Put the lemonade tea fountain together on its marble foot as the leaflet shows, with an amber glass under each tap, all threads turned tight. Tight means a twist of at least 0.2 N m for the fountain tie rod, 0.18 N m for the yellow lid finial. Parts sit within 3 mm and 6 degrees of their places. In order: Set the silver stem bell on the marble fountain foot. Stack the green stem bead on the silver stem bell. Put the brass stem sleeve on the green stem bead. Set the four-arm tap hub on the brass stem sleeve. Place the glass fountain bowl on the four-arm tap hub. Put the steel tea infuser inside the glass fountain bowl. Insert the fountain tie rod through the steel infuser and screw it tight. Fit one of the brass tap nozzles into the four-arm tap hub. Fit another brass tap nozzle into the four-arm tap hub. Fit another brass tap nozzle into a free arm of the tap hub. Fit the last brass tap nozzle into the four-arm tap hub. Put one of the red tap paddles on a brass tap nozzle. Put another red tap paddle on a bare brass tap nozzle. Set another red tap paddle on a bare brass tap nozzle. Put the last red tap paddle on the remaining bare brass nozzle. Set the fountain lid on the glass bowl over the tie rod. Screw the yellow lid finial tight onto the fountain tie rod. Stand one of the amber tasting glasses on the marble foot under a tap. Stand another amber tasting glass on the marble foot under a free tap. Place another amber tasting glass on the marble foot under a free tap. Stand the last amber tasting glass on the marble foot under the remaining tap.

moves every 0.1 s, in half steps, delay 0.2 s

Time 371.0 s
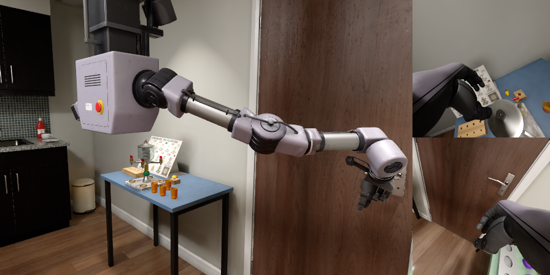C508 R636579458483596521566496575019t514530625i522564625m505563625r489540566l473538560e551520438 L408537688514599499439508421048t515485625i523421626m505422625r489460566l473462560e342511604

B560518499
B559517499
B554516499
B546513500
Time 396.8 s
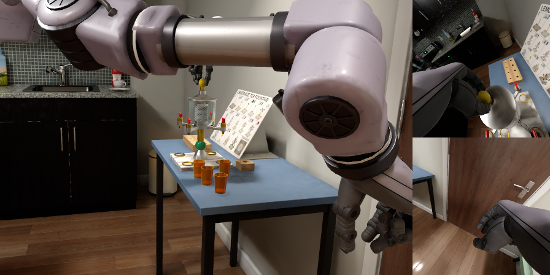C512 R548550353495596526594496533019t514530625i522564625m505563625r489540566l473538560e463492376 L499526629500600500560500420028t515476625i522433626m505432626r489460566l473462560e445497568

L500500500500512500500t500497499i500504498m500501499
L502500499499550498500t501488498i500506498m500502498r500500499l500500499
L502500499499588498500t502480496i499508497m500505498r500500497l500500497
L500500500500608500500t502478495i499511497m500509497
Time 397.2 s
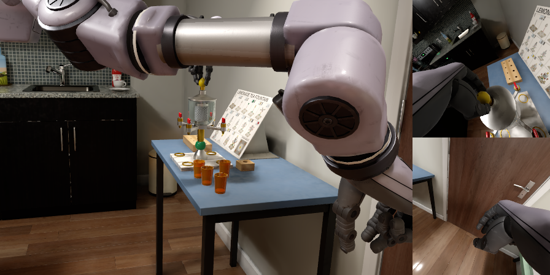C512 R548550353495596526594496534019t514530625i522564625m505563625r489540566l473538560e463492376 L499526629500600500548500412025t515476624i522436626m505435625r489460566l473462560e443501567

L500500500500610500500r500500497
L500500500500612500500r500500497l500500498
L500500500502616499500t501481494l500500498
L500500500502616499500r500500497l500500498
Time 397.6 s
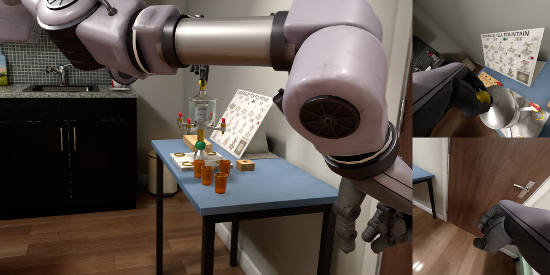C512 R548550353495596526594496534019t514530625i522564625m505563625r489540566l473538560e463492376 L499526629500600499481499402023t515474625i522436626m505435625r489460562l473462557e434514568

L501500502500616500500r500499497l500500498
L501500502499612498500
L499500503497612499500r500499497l500499498
L498500501497614499500
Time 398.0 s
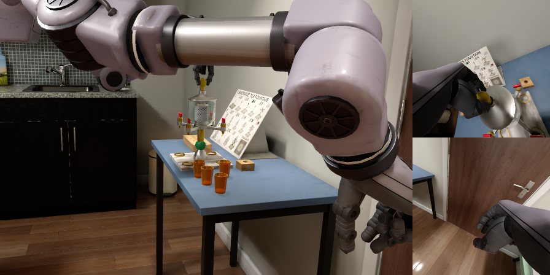C512 R548550353495596526594496534019t514530625i522564625m505563625r489540566l473538560e463492376 L499527629499600501415500448023t515475624i522437626m505436625r488459559l473462554e421520578

L499500503497616499500
L499500503497612499500m500507497r500499499l500499498
L499500503499608498500
L500500504499594498500
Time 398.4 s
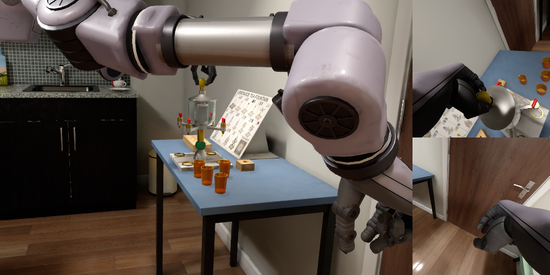C512 R548550353495596526594496534019t514530625i522564625m505563625r489540566l473538560e463492376 L499527628500600500404499527023t515474624i522437626m505436625r488458556l473461553e416512593

L502500504498578501500
L502498504498568501500
L501498502500548500500
Lt498481495i499512496l500499500
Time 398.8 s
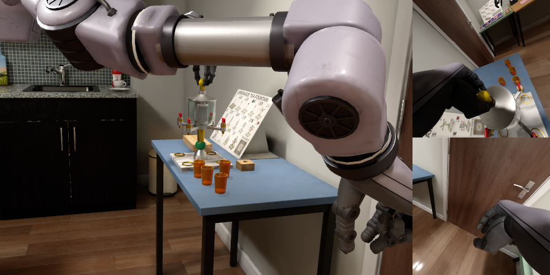C512 R548551353495596526594496534019t514530625i522564625m505563625r489540566l473538560e463492376 L498527628500600500439500579023t517474624i522436626m505436625r488457556l472460551e428495596

hold
hold
L501498502500500500500
hold
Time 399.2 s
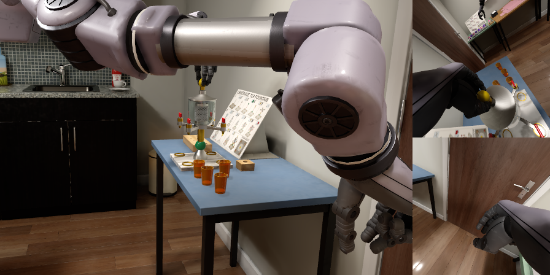C512 R548551353495596526594496534019t514530625i522564625m505563625r489540566l473538560e463492376 L498527629501600500452500587023t516473624i522436626m505436625r488457556l472460551e433486595

hold
hold
Lt498482495
L503498501t499491498i500506499m500504499
L504498498499498503500t501500500i500499500m500501500
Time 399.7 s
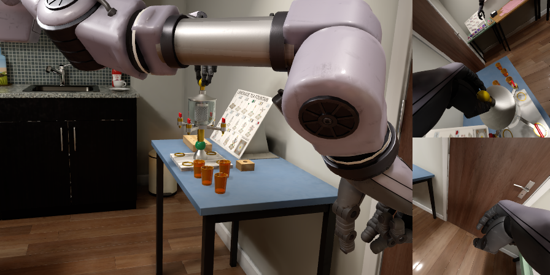C512 R548550353495596526594496534019t514530625i522564625m505563625r489540566l473538560e463492376 L498527629501600501452500588023t516473624i522436626m505435625r488457556l472460551e433486595

L504498498499496503500t500501500m500499500
L502500499498496501500
Lt499500500i500499500m500498500
L500500500498494501500t499500500i500498500m500498500
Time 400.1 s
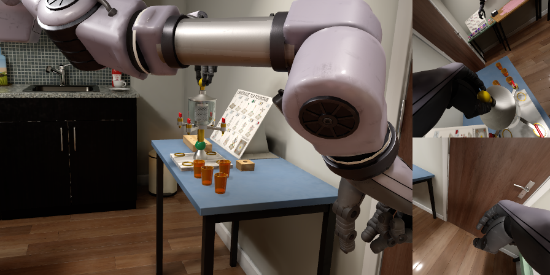C512 R548550353495596526594496534019t514530625i522564625m505563625r489540566l473538560e463492376 L499526628500600501451500587027t517476625i522434626m505435625r488457556l472460551e433486595

L503500501500468500500t499504500i501494500m500494500r500500501l500500501
L503500501500442500500t499506500i501492500m500494500r500501505l500501504
L499502498498426501500i501494500m500495500r500503506l501503506
L499500498498408501500t499502500r500503507l501502506
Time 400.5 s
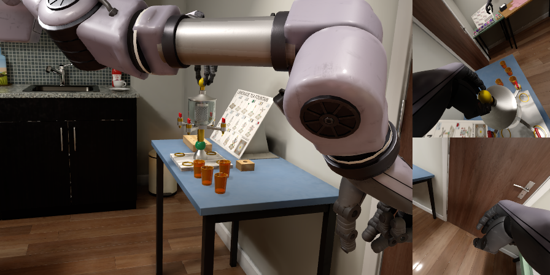C512 R548550353495596526594496534019t514530625i522564625m505563625r489540566l473538560e463492376 L499526629500600501438500579033t516478625i522430626m505431625r488457556l472460551e431490596

L500502500500394500500t500499500i500500499r500501505
L499502498499388498500r500500504l500500503
L502500499499388498500
L503498501499386498500
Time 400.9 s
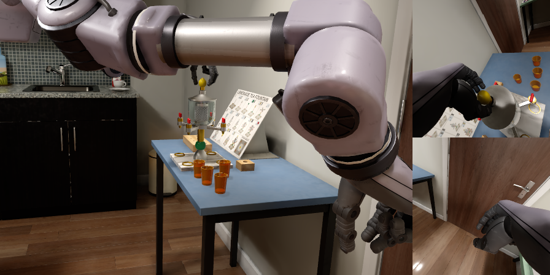C512 R548550353495596526594496534019t514530625i522564625m505563625r489540566l473538560e463492376 L499527629499600500402499522039t515481625i523426625m505427625r489460564l473462558e418509594

L503500501500386500500
L501500502501386502500
L500500500501384502500
L500500500501386502500
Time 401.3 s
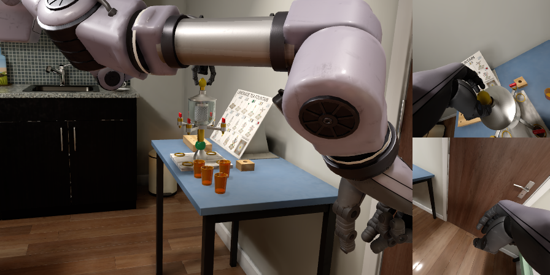C512 R548551353495596526594496533019t514530625i522564625m505563625r489540566l473538560e463492376 L499527629501600499424500435038t515480625i523426625m505427625r489460566l473462559e421520578

L502500499501386502500
L502500499500388504500
L502500499500386504500
L500498500499388503500
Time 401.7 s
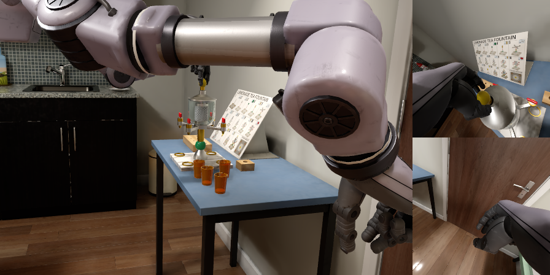C512 R548550353495596526594496533019t514530625i522564625m505563625r489540566l473538560e463492376 L499527629501600499496499400038t515480625i523426625m505427625r489460566l473462559e434514567

L499498498501398502500
L497496499501434502500
hold
hold
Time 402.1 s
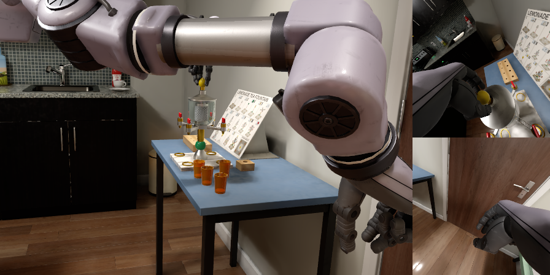C512 R548550353495596526594496533019t514530625i522564625m505563625r489540566l473538560e463492376 L499527629501600500557500418038t515480625i523426625m505427625r489460566l473462559e443501568

hold
L503500501t500497500i500501500m500502500
L503500501500502500500t500494500i500504500m500505500
L500500500m500505500
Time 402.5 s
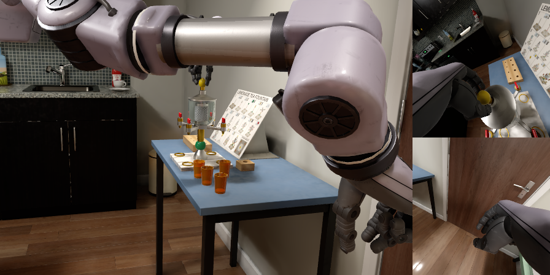C512 R548550353495596526594496534019t514530625i522564625m505563625r489540566l473538560e463492376 L498526629500600500560500420038t515480625i523426625m505427625r489460566l473462559e445497568

L500500500500502500500t500495500i500504500m500505500
L500502500500502500500t500498500i500504500m500505500
L500500500500510500500t499500500i500504501m500505500
L500500500500544500500i500504501m500501500
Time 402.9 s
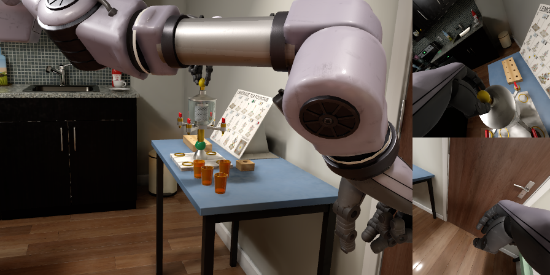C512 R548550353495596526594496533019t514530625i522564625m505563625r489540566l473538560e463492376 L499526629500600500559500419028t515475625i522431625m505433625r489460566l473462559e445497568

L500502500500584500500i500505500
L500502500500606500500i499507499
L500500500500612500500t500494499i500504499m500503499
L502500499500612500500t501487497i500506498m500506498r500500498l500500498
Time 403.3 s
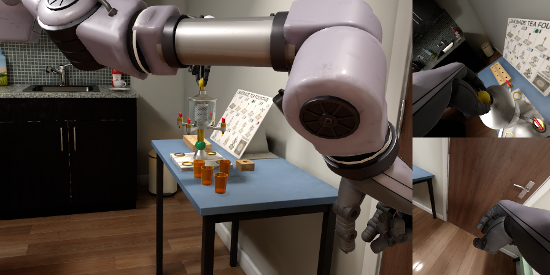C512 R548550353495596526594496534019t514530625i522564625m505563625r489540566l473538560e463492376 L499527629500600500522500403027t515476625i522435626m505434626r489460566l473462559e440506567

L501500497500614500500t502479494i499509497m500509496r500500497
L501500497500614500500t502478494i499510497m500509497l500500497
L502498499499614498500m500509497r500500497
L500498500499614498500t501480494r500500497l500500498
